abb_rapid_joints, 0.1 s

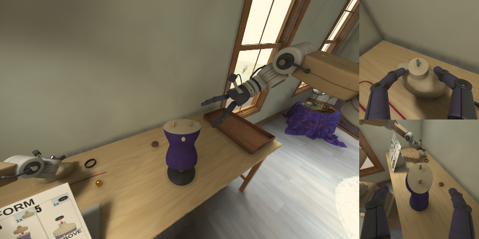R joints 106 26 -91 53 -69 57 133, 499 -112 400, -7 82 -57, 100 7 -2, 126, tips 0 -75 146, 0 74 147. L joints 64 61 -96 71 -28 -52 -127, 478 673 91, 43 70 -57, 85 -53 0, 61, tips 0 40 146, 0 -38 147. Torso joints 520. Base. Camera 109 2 646, 81 0 -58, 0 -100 0
T_ROB_R: MoveAbsJ [106.4,26.0,-91.3,53.2,-69.1,56.7,132.7], vmax, fine, tool0;
T_ROB_R: g_MoveTo 126.1;
T_ROB_R: Set_thumb [0.0,-75.2,145.8];
T_ROB_R: Set_index [0.0,73.9,146.7];
T_ROB_L: MoveAbsJ [64.2,61.3,-96.2,71.0,-27.9,-51.8,-127.2], vmax, fine, tool0;
T_ROB_L: g_MoveTo 61.3;
T_ROB_L: Set_thumb [0.0,39.9,146.4];
T_ROB_L: Set_index [0.0,-38.0,146.7];
Set_torso [519.8];
Set_base [0.0,0.0,0.0];

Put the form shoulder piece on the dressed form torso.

T_ROB_R: Set_thumb [0.0,-75.1,145.8];
T_ROB_R: Set_index [0.0,74.6,147.0];
T_ROB_L: MoveAbsJ [63.6,60.2,-97.2,68.0,-25.5,-49.8,-128.2], vmax, fine, tool0;
T_ROB_L: g_MoveTo 52.4;
T_ROB_L: Set_thumb [0.0,34.8,146.3];
T_ROB_L: Set_index [0.0,-33.0,146.7];
Set_base [0.0,-0.1,0.0];
